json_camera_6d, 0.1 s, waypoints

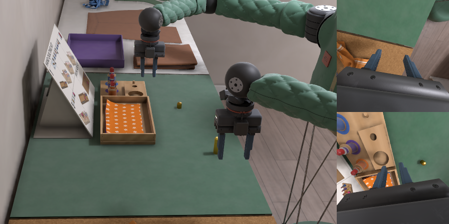R -75 -146 2110, -6 90 43, 99 1 12, 32. L 170 109 1457, -6 90 43, 99 1 12, 59. Camera 891, 6 -90 -43
{"right": {"position": [-0.075, -0.146, 2.110], "rotation": [-0.104, -0.434, 0.895, 0.993, 0.007, 0.119], "gripper": 0.032}, "left": {"position": [0.170, 0.109, 1.457], "rotation": [-0.108, -0.435, 0.894, 0.992, 0.006, 0.123], "gripper": 0.059}}

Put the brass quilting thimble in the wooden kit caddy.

{"right": {"position": [-0.022, -0.131, 2.100], "rotation": [-0.112, -0.431, 0.895, 0.992, 0.008, 0.128], "gripper": 0.032}, "left": {"position": [0.169, 0.107, 1.456], "rotation": [-0.106, -0.429, 0.897, 0.992, 0.012, 0.123], "gripper": 0.059}}
